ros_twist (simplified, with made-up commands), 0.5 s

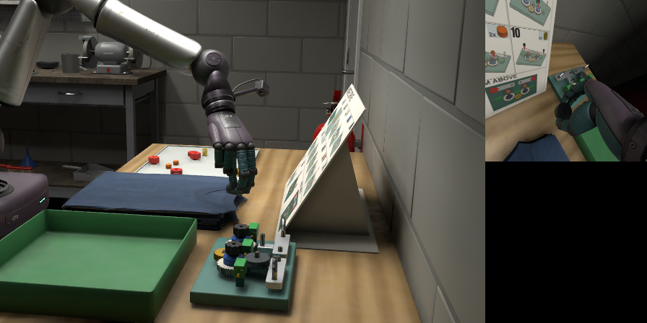R 607 -28 108, 0 0 -100, 50 -87 0, 32, tips 15 23 125, 23 69 125, 6 71 125, -10 43 56, -22 41 51. Base. Camera 733 -1094 412, -11 97 -24, 99 11 2

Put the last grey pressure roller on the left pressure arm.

twist: {linear: {x: 0.091, y: -0.204, z: -0.018}, angular: {x: 0.01, y: -0.01, z: -0.63}}
gripper: {position: 0.017}
thumb: {thumb_x: 0.000, thumb_y: 0.000, thumb_z: 0.000}
index: {index_x: 0.000, index_y: 0.000, index_z: 0.000}
middle: {middle_x: 0.000, middle_y: 0.000, middle_z: 0.000}
ring: {ring_x: 0.000, ring_y: 0.000, ring_z: 0.000}
little: {little_x: 0.000, little_y: 0.000, little_z: 0.000}
cmd_vel: {linear: {x: 0.000, y: 0.000}, angular: {z: 0.000}}
